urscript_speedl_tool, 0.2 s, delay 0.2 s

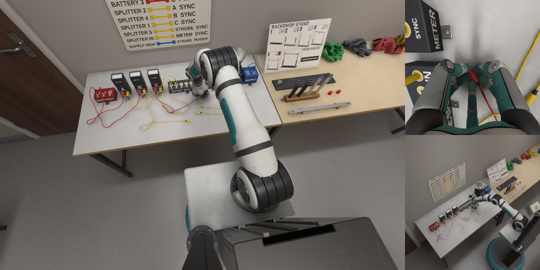R 2 881 732, 19 97 18, -70 26 -67, 25, tips 0 -21 146, 19 -7 146, 13 17 146, -12 16 146, -20 -6 145. Base. Camera 1659, 0 90 44, 100 0 0

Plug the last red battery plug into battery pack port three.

speedl(in_tool([0.000, 0.007, -0.014, 0.85, 0.00, 0.01]), a=5)
rq_move(217)
set_thumb([0.000, 0.000, 0.000])
set_index([0.000, 0.000, 0.000])
set_middle([0.000, 0.000, 0.000])
set_ring([0.000, 0.000, 0.000])
set_little([0.000, 0.000, 0.000])
set_base([0.000, 0.000, 0.00])
